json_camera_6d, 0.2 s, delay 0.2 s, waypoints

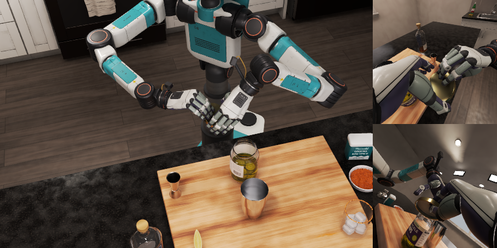R 76 -41 1579, 81 57 17, 46 -42 -78, 0, tips 16 42 122, 22 54 121, 2 53 122, -13 52 120, -28 52 106. L 99 -32 1568, -42 33 85, 42 -76 50, 93, tips 16 11 122, 22 -104 119, 4 -105 123, -13 -106 120, -28 -102 98. Camera 1380, -5 -67 -74
{"right": {"position": [0.076, -0.041, 1.579], "rotation": [0.373, -0.707, 0.600, 0.457, -0.423, -0.782], "gripper": 0.000, "thumb": [0.016, 0.042, 0.122], "index": [0.022, 0.054, 0.121], "middle": [0.002, 0.053, 0.122], "ring": [-0.013, 0.052, 0.120], "little": [-0.028, 0.052, 0.106]}, "left": {"position": [0.099, -0.032, 1.568], "rotation": [-0.805, -0.566, -0.175, 0.422, -0.755, 0.501], "gripper": 0.093, "thumb": [0.016, 0.011, 0.122], "index": [0.022, -0.104, 0.119], "middle": [0.004, -0.105, 0.123], "ring": [-0.013, -0.106, 0.120], "little": [-0.028, -0.102, 0.098]}}

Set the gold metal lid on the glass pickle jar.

{"right": {"position": [0.076, -0.041, 1.579], "rotation": [0.382, -0.712, 0.589, 0.454, -0.410, -0.791], "gripper": 0.000, "thumb": [0.018, 0.074, 0.102], "index": [0.020, 0.034, 0.111], "middle": [0.005, 0.044, 0.117], "ring": [-0.012, 0.049, 0.118], "little": [-0.028, 0.052, 0.106]}, "left": {"position": [0.096, -0.029, 1.577], "rotation": [-0.803, -0.569, -0.174, 0.425, -0.753, 0.503], "gripper": 0.093, "thumb": [0.016, 0.010, 0.122], "index": [0.021, -0.104, 0.119], "middle": [0.004, -0.105, 0.123], "ring": [-0.013, -0.106, 0.120], "little": [-0.028, -0.102, 0.098]}}
